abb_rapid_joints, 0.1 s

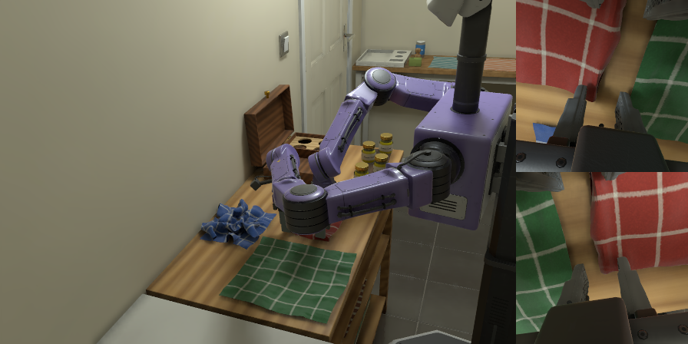R joints 108 -19 67 80 -46 -80 106, 359 181 842, 4 -3 -100, 14 -99 3, 36. L joints 86 55 85 111 -62 -99 -85, 461 195 840, -3 -4 -100, -14 99 -4, 36. Torso joints 689. Base. Camera -167 1277 1642, 50 -74 -45, -85 -53 -7
T_ROB_R: MoveAbsJ [108.1,-19.5,67.0,79.6,-46.0,-80.0,106.1], vmax, fine, tool0;
T_ROB_R: g_MoveTo 36.1;
T_ROB_L: MoveAbsJ [86.4,54.8,85.0,111.4,-62.1,-98.7,-85.0], vmax, fine, tool0;
T_ROB_L: g_MoveTo 35.6;
Set_torso [688.7];
Set_base [0.0,0.0,0.0];

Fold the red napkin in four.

T_ROB_R: MoveAbsJ [110.5,-13.6,70.1,85.7,-45.2,-82.6,101.0], vmax, fine, tool0;
T_ROB_L: MoveAbsJ [90.5,55.8,84.6,113.0,-57.9,-101.7,-78.6], vmax, fine, tool0;
